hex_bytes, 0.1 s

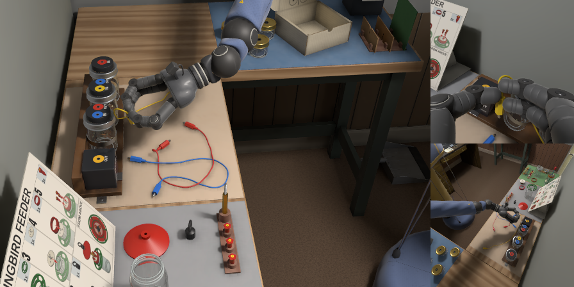R -198 787 995, -87 32 -36, -44 -19 88, 0, tips 0 -13 159, 15 4 160, -15 12 160. Camera 953, 1 66 75, 100 -1 0

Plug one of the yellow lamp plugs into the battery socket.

82B7A28BE72989B8A5FF8800800800800800800800800800
